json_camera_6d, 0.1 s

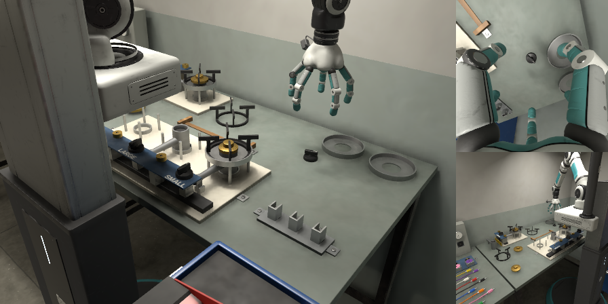R 238 -141 1056, 0 86 51, 81 30 -50, 137, tips 0 -76 147, 72 -24 147, 45 62 146, -45 62 147, -72 -24 147. Base. Camera 589, 0 -86 -51
{"arm": {"position": [0.238, -0.141, 1.056], "rotation": [0.583, -0.416, 0.698, 0.813, 0.302, -0.499], "gripper": 0.137, "thumb": [0.000, -0.076, 0.147], "index": [0.072, -0.024, 0.147], "middle": [0.045, 0.062, 0.146], "ring": [-0.045, 0.062, 0.147], "little": [-0.072, -0.024, 0.147]}, "base": [0.000, 0.000, 0.000]}

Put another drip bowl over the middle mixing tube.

{"arm": {"position": [0.249, -0.136, 1.057], "rotation": [0.583, -0.416, 0.698, 0.813, 0.302, -0.498], "gripper": 0.137, "thumb": [0.000, -0.076, 0.146], "index": [0.072, -0.024, 0.147], "middle": [0.045, 0.062, 0.146], "ring": [-0.045, 0.062, 0.147], "little": [-0.073, -0.024, 0.147]}, "base": [0.000, 0.000, 0.000]}
